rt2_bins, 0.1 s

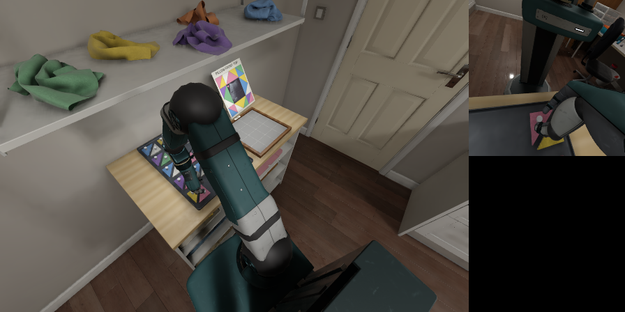R 434 4 70, 12 -36 -92, -87 41 -27, 11, tips 15 28 124, 15 65 125, 6 44 74. Base. Camera 4 129 769, 54 -37 -76, -56 -83 0

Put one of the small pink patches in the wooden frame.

0 128 128 125 128 128 129 224 128 128 128 128 128 128 128 128 128 128 128 128
